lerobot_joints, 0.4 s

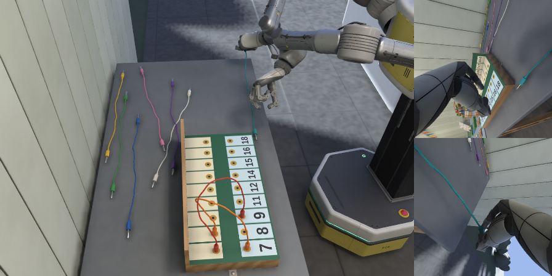R joints 95 72 -114 112 -140 83 -110, 576 -469 85, -10 -70 -71, 98 -19 5, 2, tips 17 37 122, 19 63 124, 7 49 69, -11 46 62. L joints 108 19 -103 83 -119 91 -115, 652 20 143, 14 70 -70, -99 16 -4, 11, tips 17 -31 122, 18 -70 124, 7 -47 80, -11 -43 71. Torso joints 641. Base. Camera 1096 1017 1056, -16 -69 -71, -98 22 0
{"right_j1.pos": 94.6, "right_j2.pos": 71.7, "right_j3.pos": -114.2, "right_j4.pos": 111.7, "right_j5.pos": -139.6, "right_j6.pos": 83.3, "right_j7.pos": -110.2, "right_grip.pos": 2, "right_thumb_x.pos": 17.5, "right_thumb_y.pos": 37.3, "right_thumb_z.pos": 122.2, "right_index_x.pos": 19.1, "right_index_y.pos": 62.6, "right_index_z.pos": 124.2, "right_middle_x.pos": 7.0, "right_middle_y.pos": 48.6, "right_middle_z.pos": 69.3, "right_ring_x.pos": -10.8, "right_ring_y.pos": 45.6, "right_ring_z.pos": 61.6, "left_j1.pos": 108.1, "left_j2.pos": 19.0, "left_j3.pos": -103.3, "left_j4.pos": 83.1, "left_j5.pos": -119.1, "left_j6.pos": 90.8, "left_j7.pos": -114.7, "left_grip.pos": 10, "left_thumb_x.pos": 16.5, "left_thumb_y.pos": -31.3, "left_thumb_z.pos": 122.0, "left_index_x.pos": 18.1, "left_index_y.pos": -69.8, "left_index_z.pos": 123.9, "left_middle_x.pos": 6.9, "left_middle_y.pos": -46.9, "left_middle_z.pos": 80.1, "left_ring_x.pos": -10.6, "left_ring_y.pos": -43.5, "left_ring_z.pos": 71.5, "t1.pos": 641.0, "forward.pos": 0.0, "left.pos": 0.0, "turn_left.pos": 0.0}

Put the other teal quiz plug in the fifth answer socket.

{"right_j1.pos": 90.7, "right_j2.pos": 74.3, "right_j3.pos": -116.0, "right_j4.pos": 110.0, "right_j5.pos": -144.3, "right_j6.pos": 78.8, "right_j7.pos": -109.1, "right_grip.pos": 0, "right_thumb_x.pos": 17.5, "right_thumb_y.pos": 41.4, "right_thumb_z.pos": 121.0, "right_index_x.pos": 19.1, "right_index_y.pos": 58.5, "right_index_z.pos": 122.1, "right_middle_x.pos": 6.9, "right_middle_y.pos": 48.6, "right_middle_z.pos": 69.4, "right_ring_x.pos": -10.8, "right_ring_y.pos": 45.5, "right_ring_z.pos": 61.6, "left_j1.pos": 107.2, "left_j2.pos": 13.3, "left_j3.pos": -102.9, "left_j4.pos": 76.7, "left_j5.pos": -119.9, "left_j6.pos": 89.7, "left_j7.pos": -115.9, "left_grip.pos": 10, "left_thumb_x.pos": 16.7, "left_thumb_y.pos": -31.2, "left_thumb_z.pos": 122.0, "left_index_x.pos": 18.0, "left_index_y.pos": -69.7, "left_index_z.pos": 123.9, "left_middle_x.pos": 6.9, "left_middle_y.pos": -47.0, "left_middle_z.pos": 80.3, "left_ring_x.pos": -10.6, "left_ring_y.pos": -43.2, "left_ring_z.pos": 70.8, "t1.pos": 641.0, "forward.pos": 0.0, "left.pos": 0.1, "turn_left.pos": 0.0}
